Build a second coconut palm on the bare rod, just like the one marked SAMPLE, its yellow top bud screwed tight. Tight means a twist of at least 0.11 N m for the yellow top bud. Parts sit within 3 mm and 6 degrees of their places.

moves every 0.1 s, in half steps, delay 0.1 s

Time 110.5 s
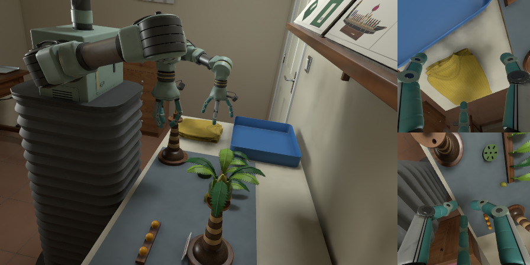C526 R477604475503600495544494411029t500478647i520511647m480511647e476524411 L532628567500600500482500402142t500582647i571459647m429459647e481563617

R499570361
R500570363
R498568363
R498568363500500500500
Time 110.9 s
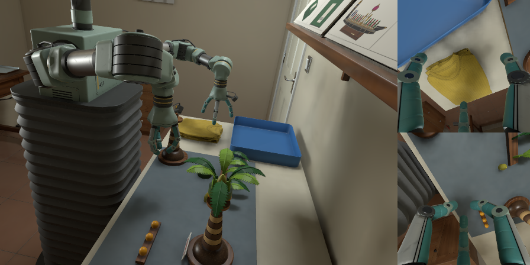C526 R478617451502600494544494411029t500478647i520511647m480511647e466532390 L532628568500600500482500402142t500582647i571459647m429459647e481563617

R496566361
R496564361503500500500
R493564361504500501500e392556418
R495562363504500501500e392564429
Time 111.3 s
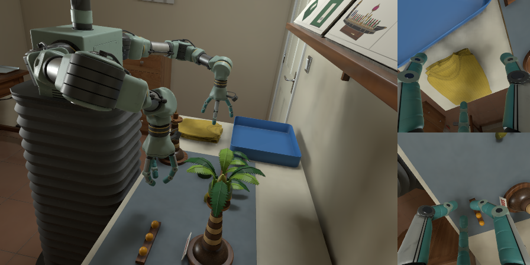C526 R478629426502600495544495411029t500478647i520511647m480511647e449540372 L532628567500600500482500402142t500582647i571459647m429459647e481563617

R492554374504500501500e403560446
R493546392504500501500e421544462
R494532422
R496520450501500501500
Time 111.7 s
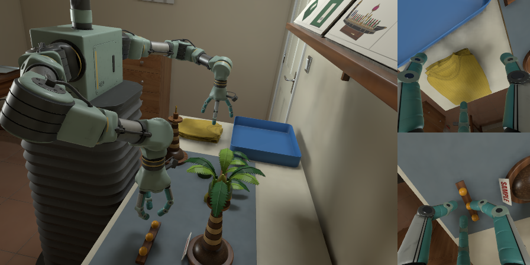C526 R477640404500600499544499410029t500478647i520511647m480511647e431550361 L532628567500600500482500402142t500582647i571459647m429459647e481563617

R496508476
hold
hold
hold
